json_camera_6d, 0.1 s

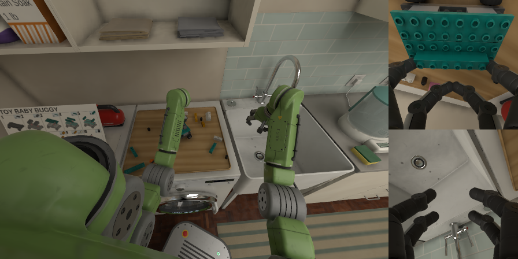R 308 -29 692, 8 26 96, -86 -48 19, 44, tips 18 -30 146, 18 30 146, -18 30 146, -18 -30 146. L -116 -34 791, -22 34 91, -82 44 -36, 89, tips 18 50 146, 18 -56 146, -18 -5 146, -18 5 146. Base. Camera 680, 0 -64 -77
{"right": {"position": [0.308, -0.029, 0.692], "rotation": [-0.509, 0.841, -0.183, -0.857, -0.477, 0.194], "gripper": 0.044, "thumb": [0.018, -0.030, 0.146], "index": [0.018, 0.030, 0.146], "middle": [-0.018, 0.030, 0.146], "ring": [-0.018, -0.030, 0.146]}, "left": {"position": [-0.116, -0.034, 0.791], "rotation": [0.526, 0.830, -0.185, -0.822, 0.441, -0.359], "gripper": 0.089, "thumb": [0.018, 0.050, 0.146], "index": [0.018, -0.056, 0.146], "middle": [-0.018, -0.005, 0.146], "ring": [-0.018, 0.005, 0.146]}, "base": [0.000, 0.000, 0.000]}

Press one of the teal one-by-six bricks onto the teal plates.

{"right": {"position": [0.308, -0.029, 0.691], "rotation": [-0.509, 0.841, -0.182, -0.857, -0.477, 0.193], "gripper": 0.044, "thumb": [0.018, -0.030, 0.146], "index": [0.018, 0.031, 0.146], "middle": [-0.018, 0.031, 0.146], "ring": [-0.018, -0.031, 0.146]}, "left": {"position": [-0.116, -0.033, 0.791], "rotation": [0.527, 0.830, -0.182, -0.821, 0.442, -0.361], "gripper": 0.091, "thumb": [0.018, 0.051, 0.146], "index": [0.018, -0.056, 0.146], "middle": [-0.018, -0.006, 0.146], "ring": [-0.018, 0.005, 0.146]}, "base": [0.000, 0.000, 0.000]}
